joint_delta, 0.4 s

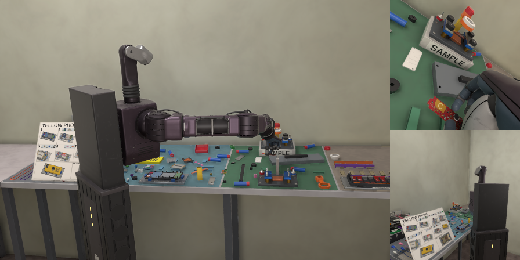R joints 88 38 -101 76 74 -43 29, 638 -147 78, 2 1 -100, 94 33 2, 8, tips 14 22 91, 16 47 92, 5 37 57, -8 35 50, -18 34 45. Torso joints 613. Base. Camera -598 -1355 669, 55 80 -26, 81 -58 -5

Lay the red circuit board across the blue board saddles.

R500499500499501500498497t500502499i501497498m500500501r500500500l501499500 B491515490
